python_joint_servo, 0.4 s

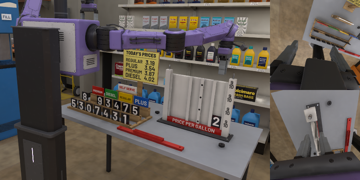R joints 93 81 98 52 -54 -124 -67, 413 -720 348, 0 0 -100, -98 17 0, 26. L joints 153 16 34 72 9 -112 62, 530 179 564, 0 0 -100, 0 -100 0, 94. Torso joints 822. Base. Camera -872 -810 558, 88 39 -26, 42 -91 4
right.servo_j([1.628, 1.420, 1.719, 0.904, -0.938, -2.160, -1.169])
right.gripper.move(0.026)
left.servo_j([2.664, 0.277, 0.589, 1.261, 0.158, -1.947, 1.074])
left.gripper.move(0.094)
torso.move(0.822)
base.move(0.000, 0.000, 0.000)

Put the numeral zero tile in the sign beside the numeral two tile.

right.servo_j([1.751, 1.565, 1.706, 1.365, -0.721, -2.404, -0.683])
left.servo_j([2.664, 0.277, 0.589, 1.260, 0.159, -1.947, 1.074])
